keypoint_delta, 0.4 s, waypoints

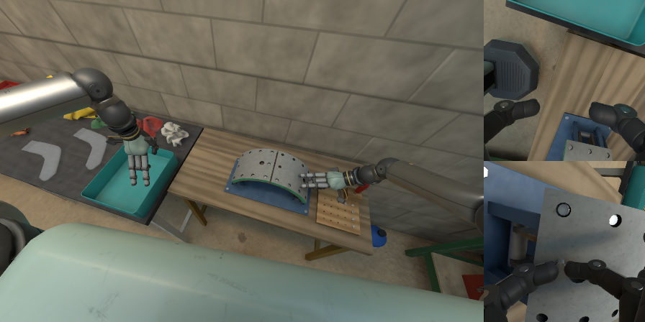R 301 718 347, -79 61 9, -62 -78 -10, 5, tips 0 -15 130, 23 84 142, 0 8 131, -23 87 142. L -341 554 374, 1 100 0, 7 0 100, 45, tips 0 33 129, 23 -103 129, 0 -31 131, -23 -102 130. Base. Head 10 56. Camera 1649, 0 83 56, 100 0 0

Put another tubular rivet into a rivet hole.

R499500500503504500498497500t500499500i500500500m500501500r500501500 L500500500499500496500500505t500500500i500500500m500499501r500500500 B500500500
